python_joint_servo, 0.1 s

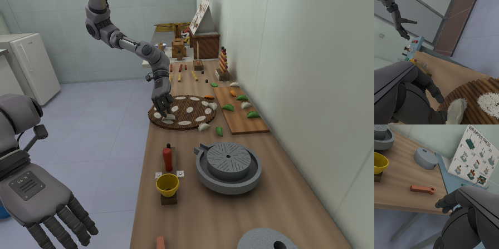R joints -25 5 119 3 -57 3, 342 -292 108, 0 0 -100, 100 0 0, 96, tips 15 -12 123, 26 105 124, 5 106 125, -16 106 122, -40 102 103. L joints -40 16 121 54 -50 -96, 232 228 58, 40 1 -91, -20 98 -7, 4, tips 15 -32 124, 22 -59 126, 5 -44 74, -11 -40 65, -27 -38 59. Torso joints 589. Base. Camera 677 -385 483, -42 73 -54, 88 47 -4
right.servo_j([-0.429, 0.095, 2.079, 0.054, -1.002, 0.055])
right.gripper.move(0.096)
right.move_thumb(0.015, -0.012, 0.123)
right.move_index(0.026, 0.105, 0.124)
right.move_middle(0.005, 0.106, 0.125)
right.move_ring(-0.016, 0.106, 0.122)
right.move_little(-0.040, 0.102, 0.103)
left.servo_j([-0.700, 0.286, 2.107, 0.938, -0.879, -1.671])
left.gripper.move(0.004)
left.move_thumb(0.015, -0.032, 0.124)
left.move_index(0.022, -0.059, 0.126)
left.move_middle(0.005, -0.044, 0.074)
left.move_ring(-0.011, -0.040, 0.065)
left.move_little(-0.027, -0.038, 0.059)
torso.move(0.589)
base.move(0.000, 0.000, 0.000)

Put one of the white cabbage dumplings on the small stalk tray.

left.servo_j([-0.701, 0.284, 2.107, 0.934, -0.878, -1.660])
left.gripper.move(0.002)
left.move_thumb(0.015, -0.032, 0.123)
left.move_index(0.022, -0.059, 0.125)
left.move_middle(0.005, -0.044, 0.073)
left.move_little(-0.027, -0.038, 0.058)
